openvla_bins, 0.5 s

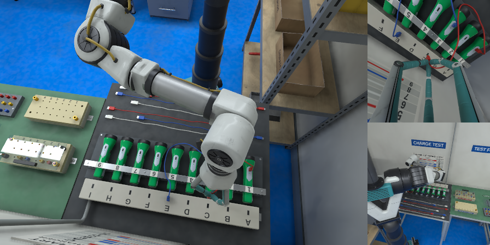R 82 209 612, 1 59 80, 100 1 -2, 0, tips 0 -7 199, 6 5 199, -4 2 199. Base. Camera 1594, 0 -42 -91

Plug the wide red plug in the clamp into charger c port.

127 154 149 145 169 147 0 128 126 129 131 130 129 125 130 130 128 128 128
